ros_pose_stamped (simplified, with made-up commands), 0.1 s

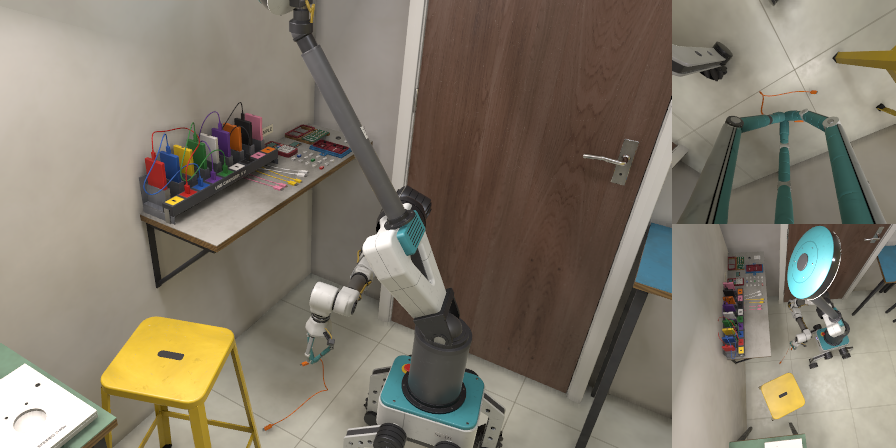R 408 -25 347, 11 -5 -99, 94 32 9, 0, tips 0 -3 201, 5 3 201, -6 4 201. Base. Camera -99 1287 1737, 28 -81 -52, -94 -35 4
pose: {position: {x: 0.4083, y: -0.0250, z: 0.3470}, orientation: {x: 0.582, y: 0.811, z: 0.011, w: 0.062}}
gripper: {position: 0.0000}
thumb: {thumb_x: 0.0000, thumb_y: -0.0034, thumb_z: 0.2005}
index: {index_x: 0.0050, index_y: 0.0032, index_z: 0.2011}
middle: {middle_x: -0.0064, middle_y: 0.0043, middle_z: 0.2015}
base: {forward: 0.0000, left: 0.0000, turn_left: 0.000}

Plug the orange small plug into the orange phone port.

pose: {position: {x: 0.4099, y: -0.0250, z: 0.3621}, orientation: {x: 0.582, y: 0.811, z: 0.015, w: 0.064}}
gripper: {position: 0.0040}
thumb: {thumb_x: 0.0000, thumb_y: 0.0071, thumb_z: 0.1967}
index: {index_x: -0.0080, index_y: -0.0051, index_z: 0.1951}
middle: {middle_x: 0.0070, middle_y: -0.0042, middle_z: 0.1960}
base: {forward: 0.0002, left: 0.0000, turn_left: 0.000}
